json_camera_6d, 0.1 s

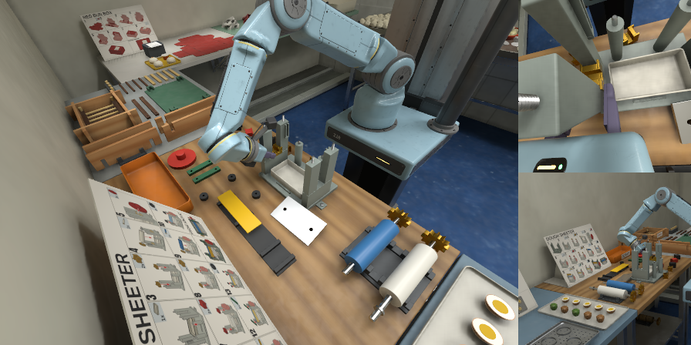R 34 -53 691, 65 8 76, 62 52 -58, 38. Base. Camera 539, -6 -71 -70
{"arm": {"position": [0.034, -0.053, 0.691], "rotation": [0.444, -0.848, -0.290, 0.620, 0.524, -0.584], "gripper": 0.038}, "base": [0.000, 0.000, 0.000]}

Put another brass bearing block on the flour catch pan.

{"arm": {"position": [0.014, -0.056, 0.669], "rotation": [0.446, -0.846, -0.292, 0.615, 0.527, -0.586], "gripper": 0.038}, "base": [0.000, 0.000, 0.000]}
